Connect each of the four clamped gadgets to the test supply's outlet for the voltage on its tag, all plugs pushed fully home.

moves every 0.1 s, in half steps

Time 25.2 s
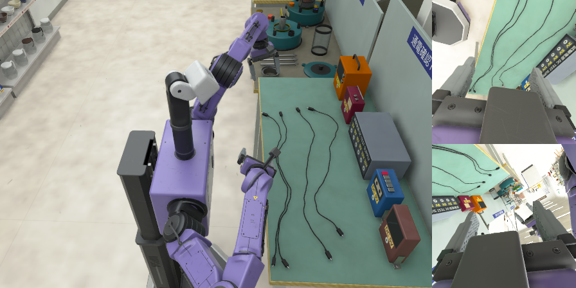C546 R527722447510546588411465528094e499701318 L547713555523596484596480518094e503660487

hold
B500500502
B500500508
B500500516
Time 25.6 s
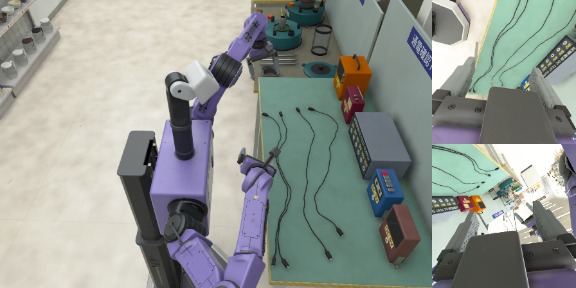C546 R527722448509546588410465527094e499701318 L545713557523596484596480519094e502660487

B500500524
L499500503 B500500532
R499500503 B500500539
B500500546
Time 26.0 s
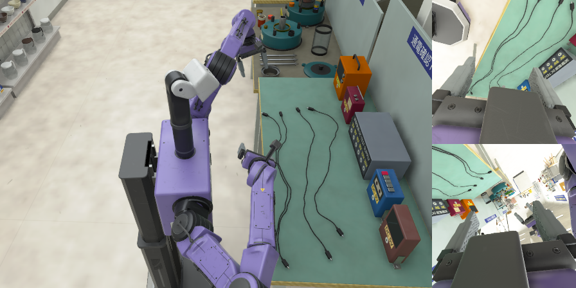C546 R526722455500546589408465518094e510701323 L533713565524596486594480528094e498660491

L498500501 B500500552
B500500559
L496500502 B500500564
B500500569
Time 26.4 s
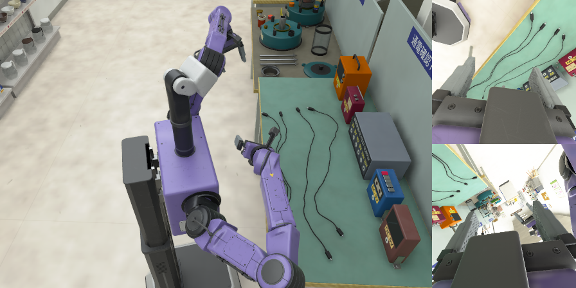C546 R523722468484546587406465501094e530701334 L510713577526596491587480545094e489660498

B500500573
B500500577
B500500580
B500500583
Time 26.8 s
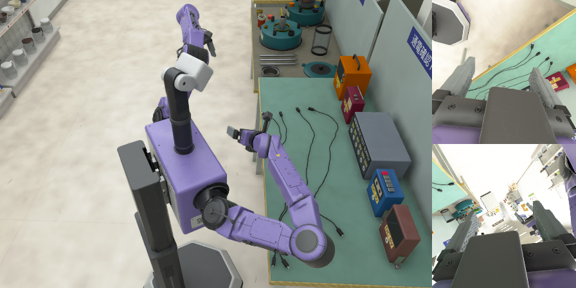C546 R515722483465546581408465480094e552701354 L477713586528596497575480563094e475660504

L498500501 B500500585
B500500585
R498500501 B500500585
B500500585
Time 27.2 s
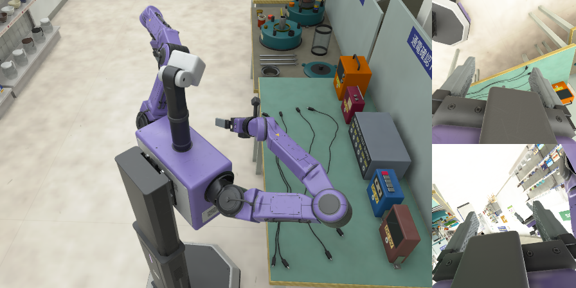C546 R503722496445546570416465458094e571701381 L440713587528596504556480580094e459660507

B500500584
B500500581
B500500578
B500500574
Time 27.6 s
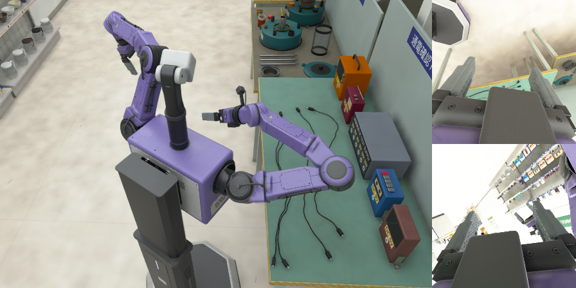C546 R488722506430546555429465439094e582701411 L406713580526596511536480591094e443660507

B500500570
B500500565
L502500499 B500500560
B500500554
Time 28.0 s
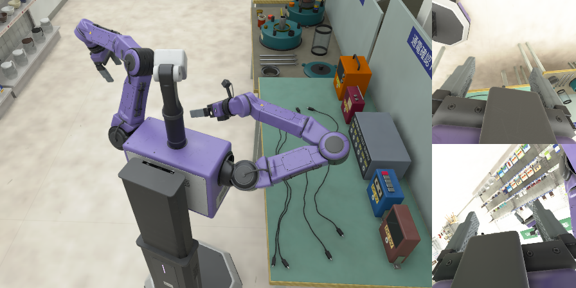C546 R475722511421546541442465427094e586701436 L381713568523596515518480596094e431660503

B500500547
R502500499 B500500540
B500500533
L503498501 B500500526
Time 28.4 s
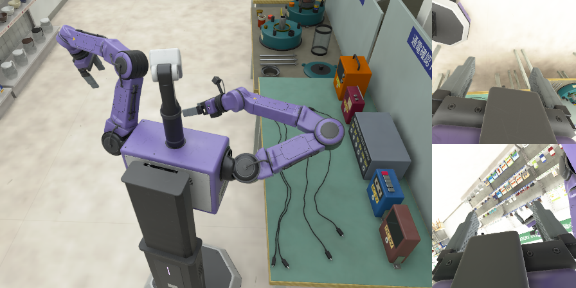C546 R468722513417546531450465420094e586701452 L367713559521596518507480598094e424660499

B500500518
R502498499 L503500503 B500500510
L503500501 B502500503
B509500500
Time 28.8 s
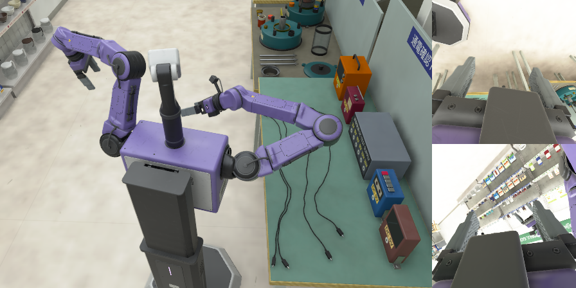C546 R466721514416546529452465419094e585701457 L365713557521596518504480598094e422660499

R503500501 B520500499
B531500499
B541500499
B550500500
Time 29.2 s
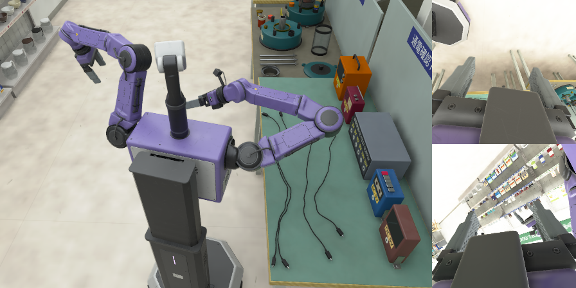C546 R470721527416546530452465419094e589701468 L369713571521596519504480598094e425660510

B557500500
B562500500
B566500500
B568500501
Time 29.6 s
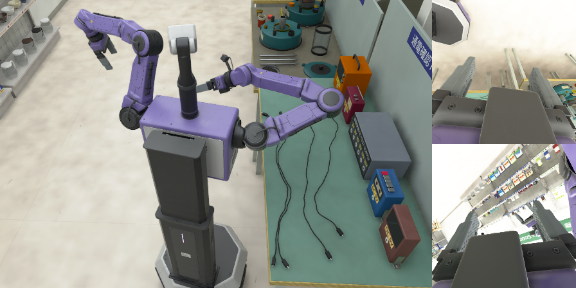C546 R478721553416546529452465419094e596701493 L377713597521596518504480598094e433660535

B568500501
B566500501
B562500500
B556500500
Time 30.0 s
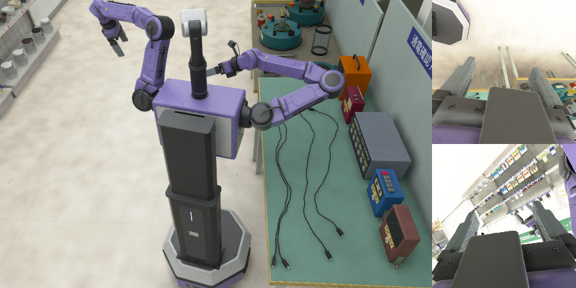C546 R486722580416546529453465419094e604701520 L385713624521596518504481598094e441660562

B548500500
B539500500
B529500500
R498498494 B519500500
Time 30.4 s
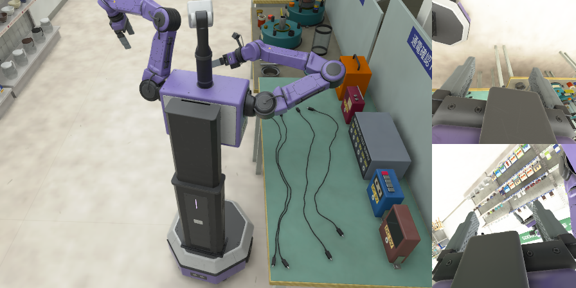C546 R490722595416546529453465419094e609701537 L389714639521596518504481598094e446660579

hold
B501500496
B499500490
B500500481
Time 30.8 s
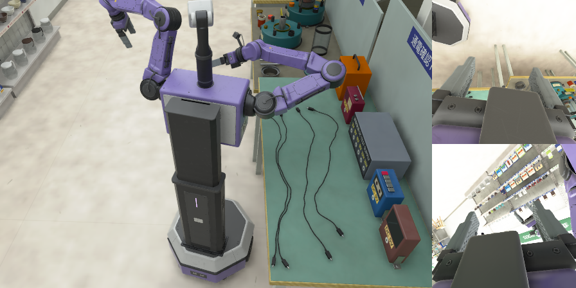C546 R491721595417546531451465420094e610701538 L391713640521596518506480598094e447660581

B500500473
B500500465
L503500503 B500500459
R501500497 B500500452
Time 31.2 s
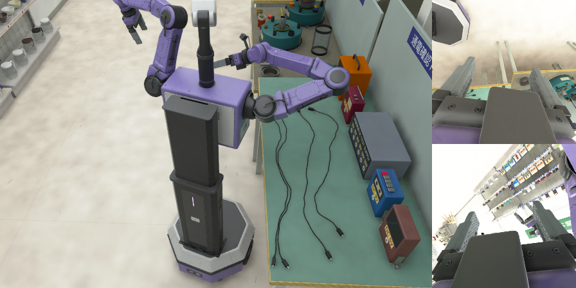C546 R499722594421546539443465426094e611701525 L404713650523596515517480597094e452660584

L501498497 B500500446
B500500440
R502500499 L503500501 B500500435
L503500501 B500500429
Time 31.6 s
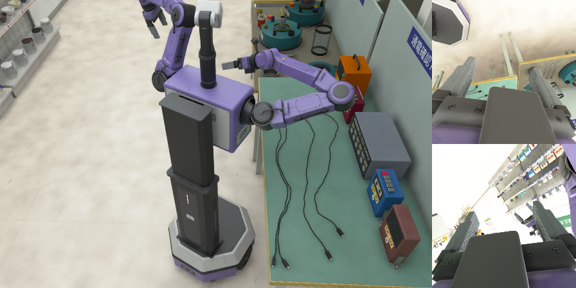C546 R512722589429546553430465437094e609701502 L429713661525596511534480592094e463660587

B500500425
B500500422
B500500420
B500500417
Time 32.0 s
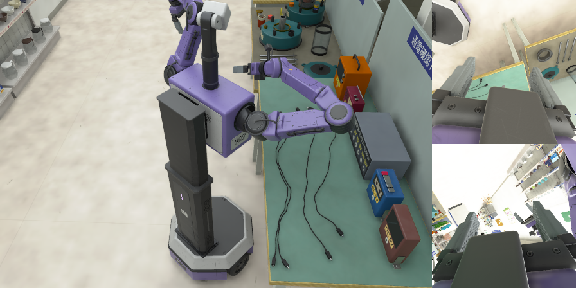C546 R526722579443546568418465455094e601701473 L462713669527596505554480582094e478660589

B500500415
B500500414
B500500415
B500500415
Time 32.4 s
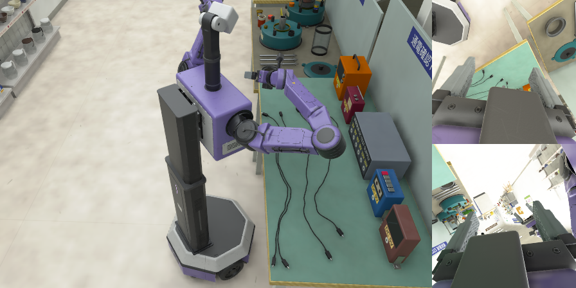C546 R538722566462546580409465477094e584701444 L499713669528596498573480565094e495660588

B500500417
R500500500 L500500500 B500500419
B500500422
B500500425
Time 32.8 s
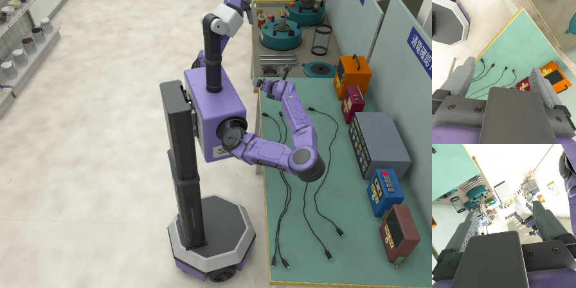C546 R547722551482546587406465500094e562701422 L533713660526596491586480546094e509660582

B500500429
B500500434
L498500501 B500500440
B500500446
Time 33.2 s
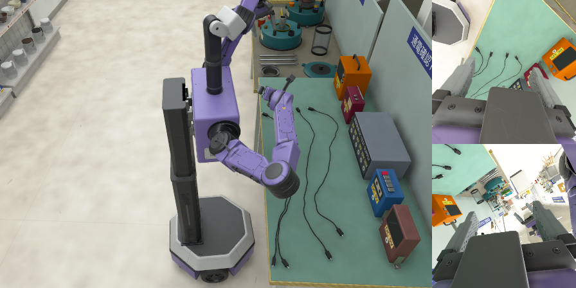C546 R551722537499546589408465517094e540701407 L558713647524596487594480529094e520660575

B500500452
L498500501 B500500459
B500500466
B500500474
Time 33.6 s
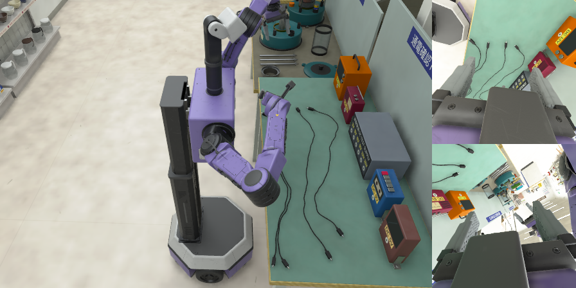C546 R552722529510546588411465528094e524701401 L571713637522596484596480518094e526660570

R499500503 L499500503 B500500481
B500500489
L497500503
hold
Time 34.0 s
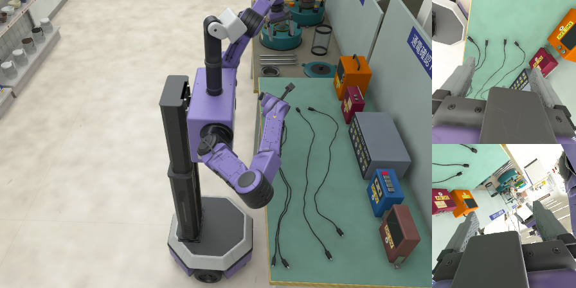C546 R552722527512546588411465531094e520701399 L574713635522596483597480515094e528660568

hold
hold
hold
hold
Le491496504
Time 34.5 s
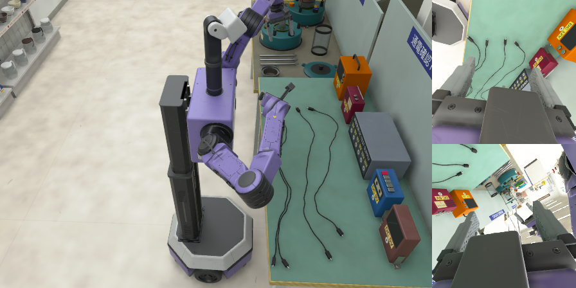C546 R552722527512546588411465531094e520701399 L574713635522596483597480515094e528660568

Le479490511
R500500500500500500460 L500500500500500500460e468486516
R507502497497504499460 L502502499500500500460
R520506491495508498460 L503506497500500500460
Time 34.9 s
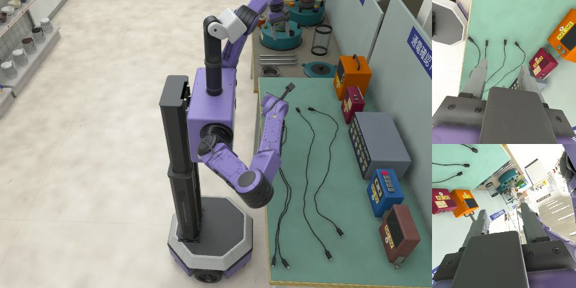C546 R552722527513547587412466532046e520701399 L574713635522596483597480515054e524658570

R542514482489514494477 L507510495500500500478
R564522473485522491500 L511516491e514506487
R586530461479530487500 L516524487503498501500
R603536452476538484500 L519530483
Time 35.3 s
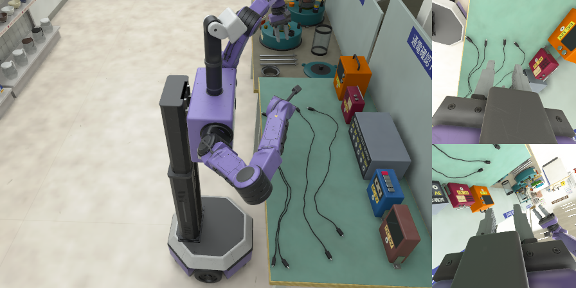C546 R564726522528554580415475547033e519698400 L576717634522596484597481516032e526659568

R615540443474540480500 L524536481503496503500
R619542436475542478500 L526542478506496504500
R620546434478538474500 L529548477509494507500e508510479
R621550431483534470500 L532552473512492508500e499506483
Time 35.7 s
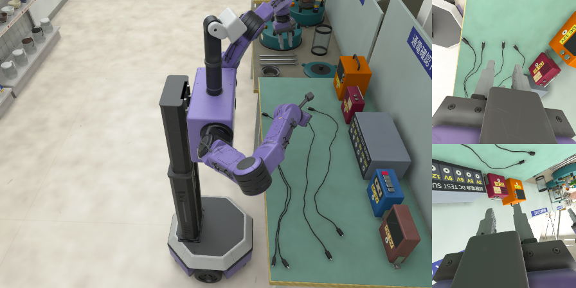C546 R586734512553558562427493568033e518692403 L581725630519597488597483518032e529661564

R620554429488526466500 L526540480509492507500e494500492
R614558432492516462500 L514522487506496504500
R585546449496508469500
R544528470
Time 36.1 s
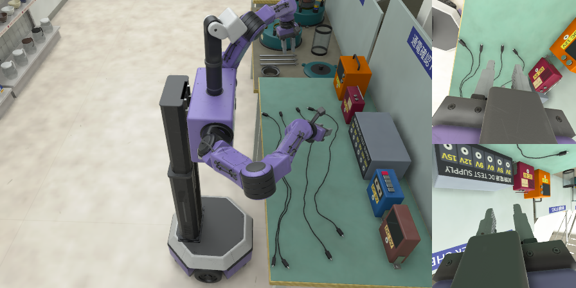C546 R604743502569548555434510574033e523696403 L584729628517598493597485520032e528661563

hold
hold
R498500501499500498500 L499500503
hold
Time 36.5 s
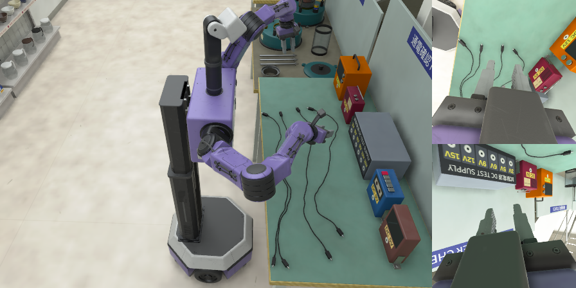C546 R605743501570547554434511574033e523698402 L584729628517598492597485520032e528661563

hold
hold
hold
R501506491 L501504497
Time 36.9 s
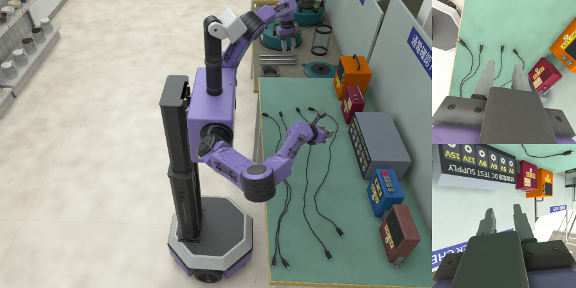C546 R605744501570547554434512574033e523698402 L584729628517598492597485520032e528661563

R501516478496498502500 L507512495e493496505
R501530456487492505500 L514522487503498501500e494496507
R501540441475486508500 L521532482e499500503
R500546433463480511500 L527544477506496504500e507504497
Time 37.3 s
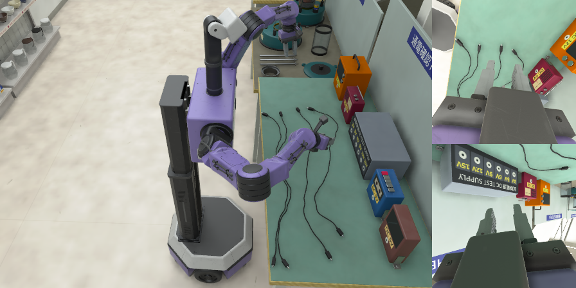C546 R605749493565554553430516569033e519696401 L587733626516598494597485520032e528661564

R503548429456476514500e483440527 L532554473509492507500e511506495
R502548428450474515500e494464518 L538562471515490511500e515508494
R499548431451472517500e503492507 L541566469518488512500e519510494
R496536450464478513500 L531548476515490509500e508500509
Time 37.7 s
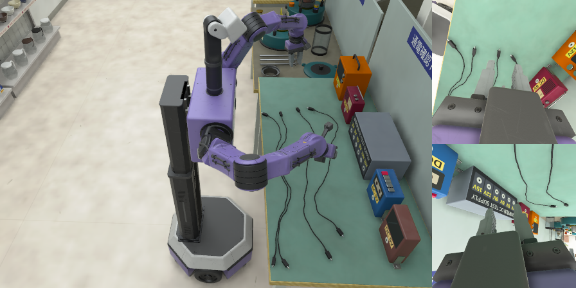C546 R605758481552573544418528551033e517689404 L593744621510599503596490525032e531662563

L516524487e490486533
R498504494493496503500 L503506497e473476549
R497502497492496501500 L502506499500500500509e477478547
R497518473479488507500 L515528489506494504500e507498521
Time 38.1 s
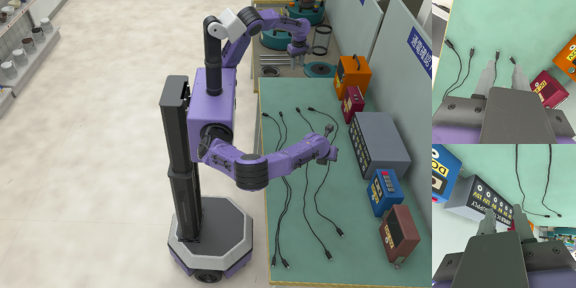C546 R605759478549577541416529545033e518689404 L595746620508599506596490527041e528660570

R500536444462480512500 L533552475515490509500e541520489
R503550425451472517500 L547570463521486513500
R502550419447470518500 L550574459521486515500e570546461
R499548420447470518500 L547576463521484515500e569548473
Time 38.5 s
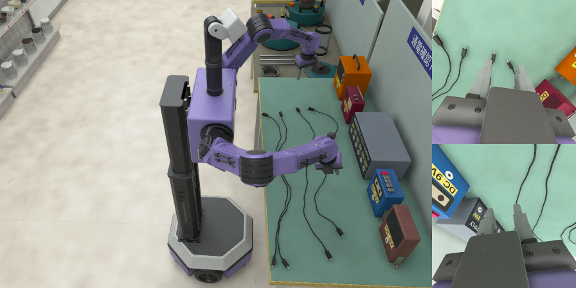C546 R606768465535591523407531521033e521687407 L603758613499598518594495534041e537665566

R498544423447470518500 L544576466521484513500e564548488
R498544423446470516500 L542574467521486513500e564550492
R500544419444470517500 L543574464521486513500e564556497
R502544417444470517500 L546574461521486513500e565562499
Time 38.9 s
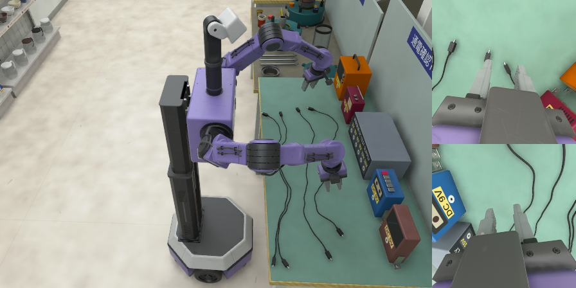C546 R605776451524597497403524494033e527683415 L610772608488595529591498542041e549674565

R502544419445470519500 L545572463520486511500e565568500
R502540419447470518500 L542566467517486510500e559572495
R503540420448470516500 L538560471515488509500e550572490
R503538420455474512500 L532552473511492506500e539564490
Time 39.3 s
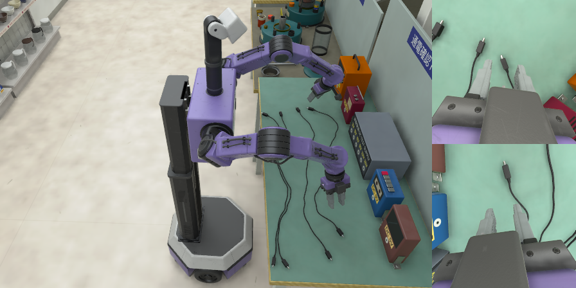C546 R606783437518594470405508470033e535681424 L618784602479590538587500549041e560687564

R504538427463480511500 L525542476
R503532440477488508500 L518530481
R502524458488494503500 L512520488
R499512477 L507510495500500500500
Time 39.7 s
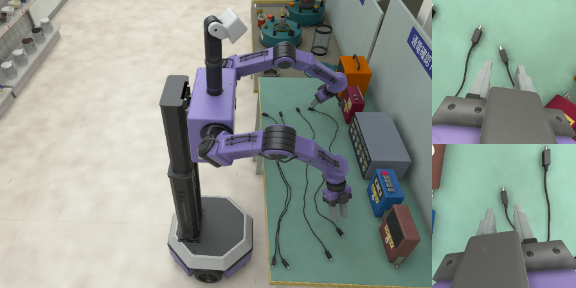C546 R607789427517589458407500463033e540683428 L622789599478589539587500550041e564694564

hold
R499500498
hold
hold
R501504497 L499504503
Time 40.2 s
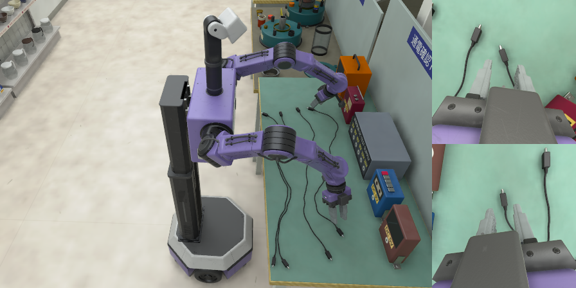C546 R607789426517589458407500463033e540683428 L622789599477589539586500550041e565695564

R502512495 L497510503
R504522490 L493522509
R505532487498502501500 L492530512500502500500
R506538482 L489540515
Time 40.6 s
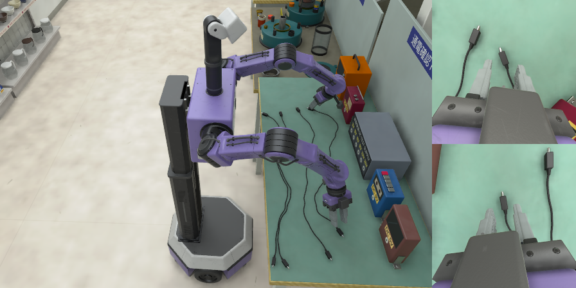C546 R608793424517589458407500463033e541685427 L621793600478589539587500550041e566696564

R506542482 L489542515
R506536482 L491538515
R505530485 L492530512
R504520490 L493520509
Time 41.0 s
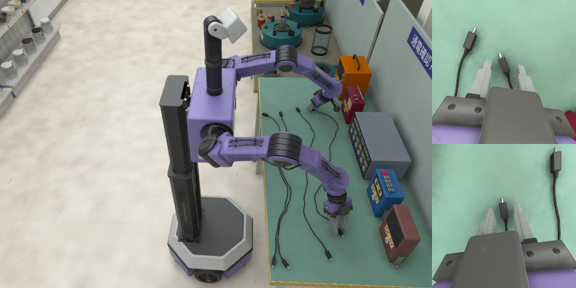C546 R609800421516589457407500464033e544690427 L619800603478589539587500550041e567699565

R502514495 L496512506
hold
hold
hold
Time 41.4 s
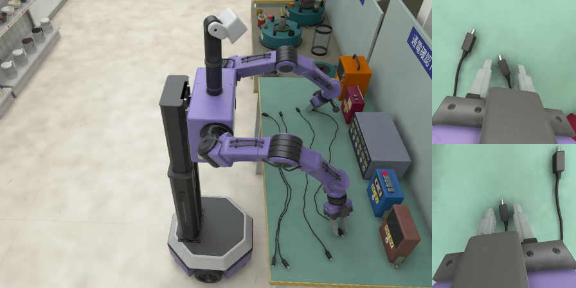C546 R609801421516589457407500464033e545691427 L619801603478589539587500549041e567699565

R500500500500500500468 L500500500500500500460
hold
hold
hold
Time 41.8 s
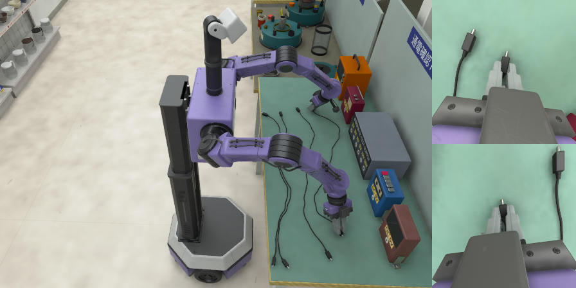C546 R609801421516589457407500464012e545691427 L619801603478589539587500549012e567699565

hold
hold
R504494498499498498500 L500488496500502500500
R508490499498496496500 L503476488500504500500
R514482496497494493500 L508458477500514500500
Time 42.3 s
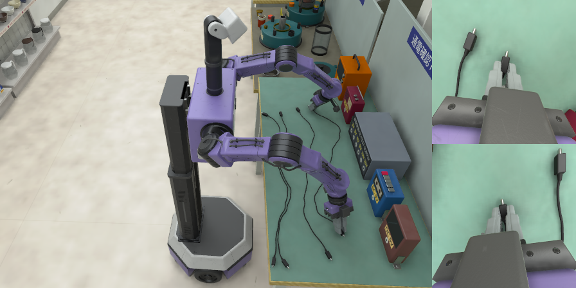C546 R610800420518589457407501462012e545691427 L619798602478589540588500548012e567698564

R518474497495490489500 L511448469500528500500e477456497
R528466495494484485500 L512448462500544500500e472444505
R534460492493480483500 L515454459500556500500e471442514
R540458492491476480500 L517464454500562500500e472448512
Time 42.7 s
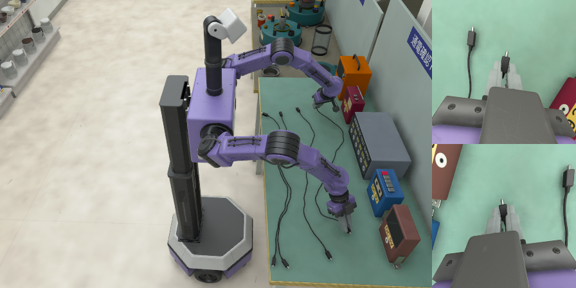C546 R615794419530585456412507453012e543688427 L622790595490589544597500522012e562690564

R544458490491472480500 L519472448500564500500e472458501
R544464492493466479500 L518482445500566500500e474466496
R543472493494464481500 L516488441500566500500e477470503
R536480493497462484500 L515494439500566500500e481474506
